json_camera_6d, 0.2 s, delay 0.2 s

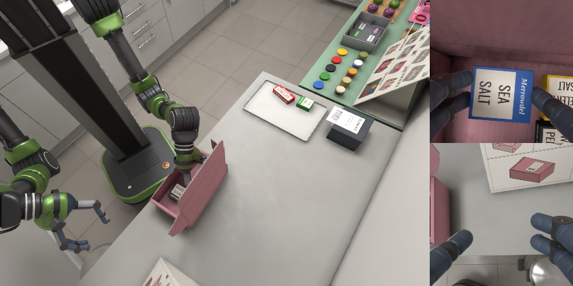R -316 232 629, 53 65 55, -56 75 -35, 56, tips 0 -37 145, 12 36 146, -12 36 146. L -37 121 834, 41 62 67, -54 75 -37, 53, tips 0 36 145, 12 -34 146, -12 -34 146. Base. Camera 844, -9 -49 -87
{"right": {"position": [-0.316, 0.232, 0.629], "rotation": [0.639, 0.125, -0.759, -0.561, 0.750, -0.349], "gripper": 0.056, "thumb": [0.000, -0.037, 0.145], "index": [0.012, 0.036, 0.146], "middle": [-0.012, 0.036, 0.146]}, "left": {"position": [-0.037, 0.121, 0.834], "rotation": [0.735, 0.205, -0.646, -0.539, 0.755, -0.373], "gripper": 0.053, "thumb": [0.000, 0.036, 0.145], "index": [0.012, -0.034, 0.146], "middle": [-0.012, -0.034, 0.146]}, "base": [0.000, 0.000, 0.000]}

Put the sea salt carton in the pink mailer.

{"right": {"position": [-0.316, 0.232, 0.629], "rotation": [0.640, 0.125, -0.758, -0.561, 0.750, -0.350], "gripper": 0.055, "thumb": [0.000, -0.037, 0.145], "index": [0.012, 0.037, 0.146], "middle": [-0.012, 0.036, 0.147]}, "left": {"position": [-0.034, 0.136, 0.861], "rotation": [0.734, 0.204, -0.647, -0.539, 0.754, -0.374], "gripper": 0.038, "thumb": [0.000, 0.022, 0.142], "index": [0.012, -0.023, 0.144], "middle": [-0.012, -0.025, 0.145]}, "base": [0.000, 0.000, 0.000]}
